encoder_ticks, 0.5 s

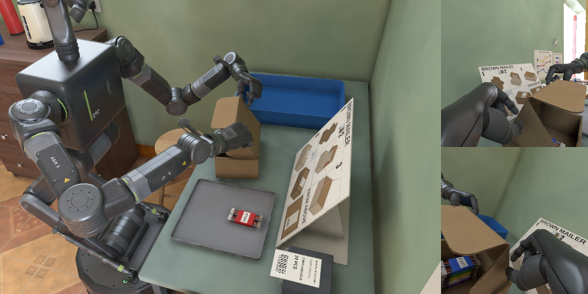R joints 78 37 -79 99 71 -23 22, 553 28 948, 16 56 -81, 63 58 52, 3, tips 15 35 124, 15 61 125, 6 44 69, -10 41 61, -22 40 55. L joints 28 22 18 98 85 -82 -15, 514 245 947, 12 -76 -63, -80 31 -52, 5, tips 15 -33 124, 15 -62 125, 6 -44 75, -10 -40 66, -22 -39 59. Torso joints 238. Base. Camera 770 -780 1617, -26 73 -63, 95 30 -5
2937,2466,1154,3169,2857,1789,2298,3,15,35,124,15,61,125,6,44,69,-10,41,61,-22,40,55,2372,2301,2257,3158,3010,1113,1881,5,15,-33,124,15,-62,125,6,-44,75,-10,-40,66,-22,-39,59,238,0,0,2048

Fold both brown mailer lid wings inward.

2935,2467,1162,3174,2834,1774,2336,9,16,30,124,15,63,126,6,44,73,-10,40,66,-21,39,60,2379,2307,2254,3152,3012,1104,1905,13,15,-25,124,15,-69,125,6,-44,75,-10,-40,66,-21,-39,59,238,0,0,2048
